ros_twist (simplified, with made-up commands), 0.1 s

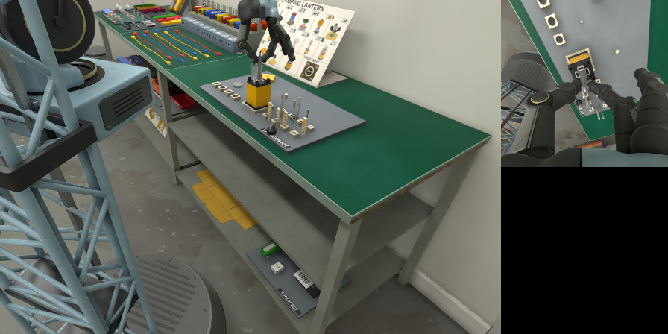R 599 -204 984, 5 -6 -100, 55 -83 8, 7, tips 0 -16 175, 30 95 176, 0 14 177, -30 95 176. Camera -335 -523 1288, 75 27 -60, 36 -93 2

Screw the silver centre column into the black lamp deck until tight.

twist: {linear: {x: 0.003, y: 0.004, z: -0.001}, angular: {x: 0.01, y: -0.02, z: -1.75}}
gripper: {position: 0.000}
thumb: {thumb_x: 0.000, thumb_y: 0.000, thumb_z: 0.000}
index: {index_x: 0.000, index_y: 0.000, index_z: 0.000}
middle: {middle_x: 0.000, middle_y: 0.000, middle_z: 0.000}
ring: {ring_x: 0.000, ring_y: 0.000, ring_z: 0.000}
